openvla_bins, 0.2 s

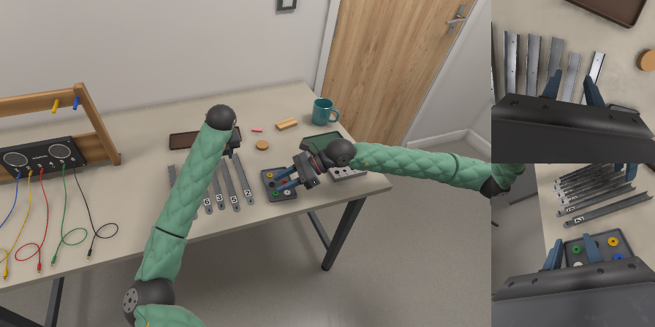R 108 64 882, -83 46 32, -13 -72 69, 38. L -81 -25 971, -6 49 87, 96 -20 17, 42. Camera 744, -2 -69 -72

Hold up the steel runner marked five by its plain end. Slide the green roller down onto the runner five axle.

128 128 128 128 128 128 88 129 127 130 128 128 128 90
